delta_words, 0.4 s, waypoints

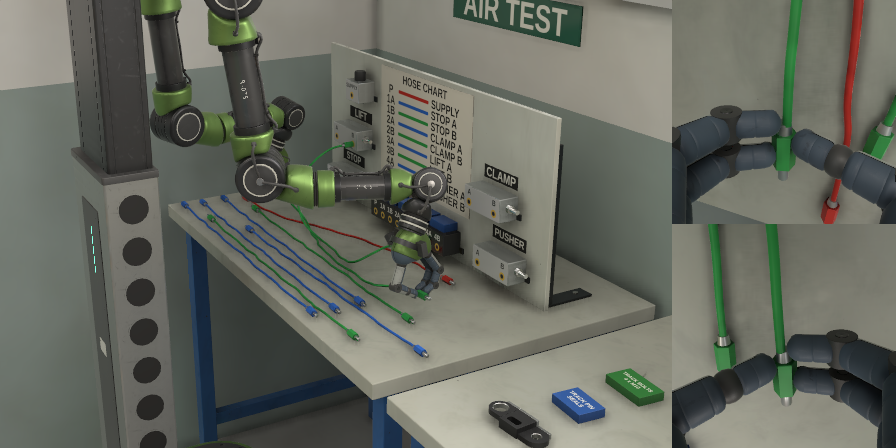R 166 886 1925, 18 98 2, 79 -15 59, 8, tips 0 -13 129, 12 11 130, -12 12 130. L -161 888 2589, 16 97 20, -85 24 -47, 7, tips 0 13 129, 12 -11 131, -12 -11 131. Base. Camera 1776, 0 35 94, 100 1 0

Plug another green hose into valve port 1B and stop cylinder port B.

R left 73 up 62 away 3 tipaway 2 ccw 10 tipright 5 close 8t500503499i500498499m500497499 L left 51 up 44 near 31 tipnear 1 cw 13 tipright 6 close 7t500496498i500502499m500504498 B500500500
